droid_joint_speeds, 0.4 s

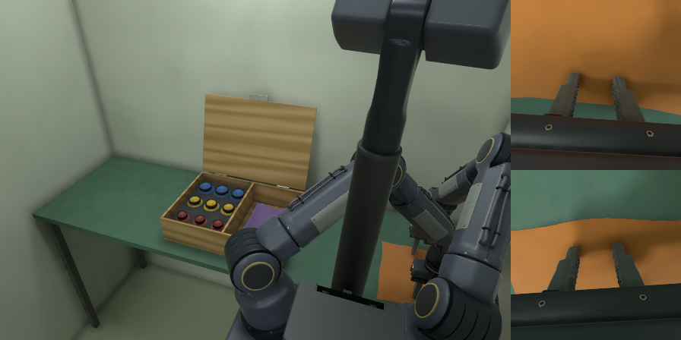R joints -1 50 -10 93 -21 37 12, 505 -234 19, 0 0 -100, 0 -100 0, 38. L joints -55 75 1 77 -18 46 71, 323 -232 19, 0 0 -100, 1 -100 0, 38. Torso joints 512. Base. Camera -420 22 846, 79 28 -54, 34 -94 0

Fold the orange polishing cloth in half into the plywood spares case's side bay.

[0.00, 0.01, 0.00, 0.00, 0.00, -0.01, 0.00, 0.65, 0.00, 0.01, 0.00, 0.00, 0.00, 0.00, 0.00, 0.65, 0.000, 0.000, 0.000, 0.000]
